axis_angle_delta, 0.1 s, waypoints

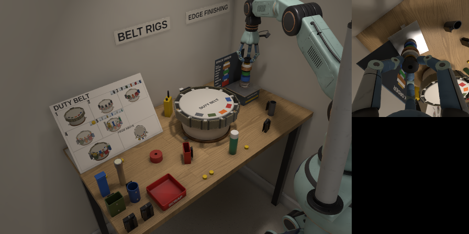R 608 -242 239, 1 0 -100, -57 82 0, 33, tips 0 -24 146, 21 13 147, -21 13 147. Camera -252 790 832, 67 -45 -59, -58 -81 -4

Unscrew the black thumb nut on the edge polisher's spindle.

position: 0.0 0.0 0.1; rotation: 0.18 -0.97 -0.18 0.3; gripper: 4.3; thumb: 0.0 -0.5 0.0; index: 0.4 0.2 0.0; middle: -0.4 0.3 0.0
